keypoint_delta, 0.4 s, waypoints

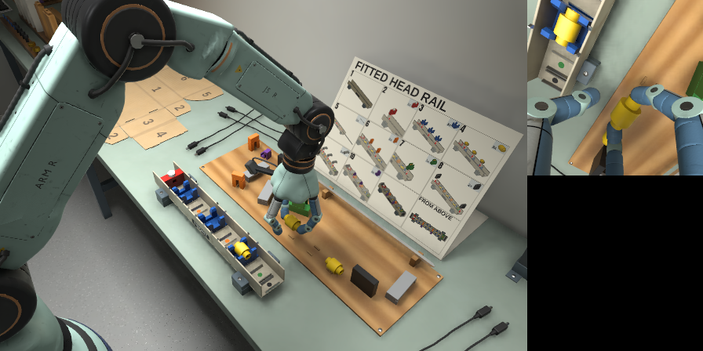R 37 664 580, -10 99 -9, 77 13 63, 39, tips 0 -27 147, 24 13 147, -24 13 146. Base. Camera 752, -1 67 74, 100 2 0

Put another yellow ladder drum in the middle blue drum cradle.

R397497531507501507485499488t500500500i493499498m507499499 B500500500
